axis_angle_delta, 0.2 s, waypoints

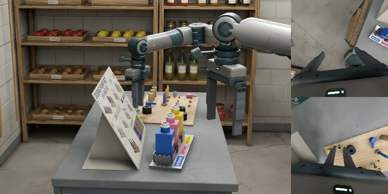R 611 -537 63, 0 0 -100, -84 -54 0, 28. L 674 310 254, 0 0 -100, 0 -100 0, 128. Base. Camera 1323 1401 679, -35 -90 -27, -93 36 0

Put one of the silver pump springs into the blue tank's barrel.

right position: 0.0 0.0 -0.2
left position: 0.0 0.0 0.0; rotation: -0.60 -0.80 -0.06 0.1
base: 0.0 0.1 0.0
